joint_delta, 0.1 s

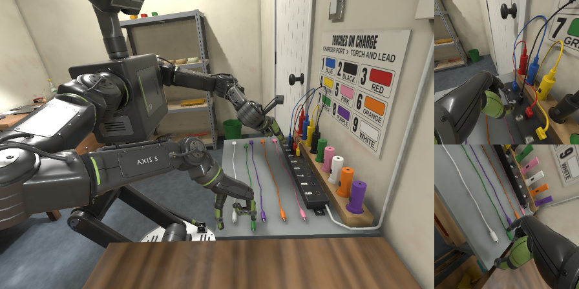R joints 52 84 -77 132 38 -55 38, 371 -328 823, 1 -26 -97, 93 37 -9, 49, tips 15 3 124, 15 91 126, 7 43 74, -10 40 66, -21 39 60. L joints 73 4 -93 80 32 -115 169, 554 48 864, 57 3 -82, -5 -100 -7, 12, tips 14 -28 125, 15 -66 125, 6 -43 72, -10 -40 62, -22 -39 56. Torso joints 382. Base. Camera 396 -733 1241, -11 89 -44, 99 7 -11

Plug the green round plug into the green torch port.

R499513499493507516488499t500500500i500499499r500500500l500500500 L553505433535566502484499t501499500i500501500m500500502r500501502l501500502 B500500500
